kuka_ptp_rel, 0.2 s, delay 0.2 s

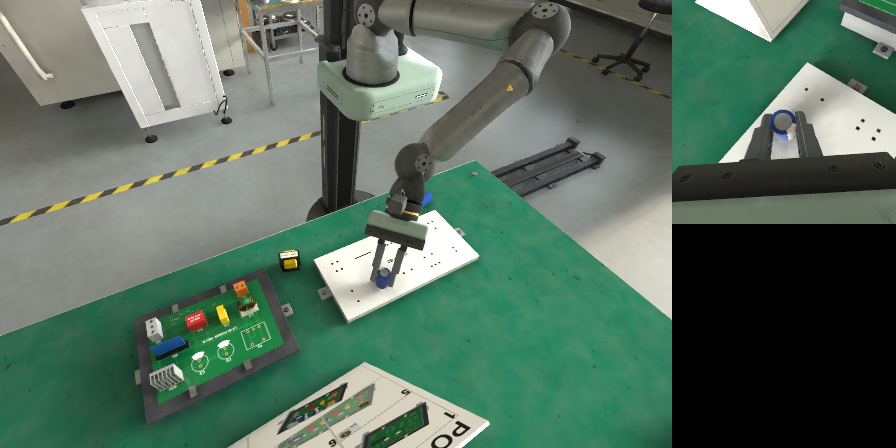R joints -28 82 -67 112 -44 -35 -65, 578 -286 32, 48 -52 -71, -74 -68 0, 23. Torso joints 539. Camera 825 -525 578, -57 31 -76, 46 89 2

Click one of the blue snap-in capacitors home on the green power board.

PTP_REL {A1 -0.07, A2 -1.25, A3 -0.38, A4 0.38, A5 -1.28, A6 0.18, A7 0.11}
GRIP(0.1)
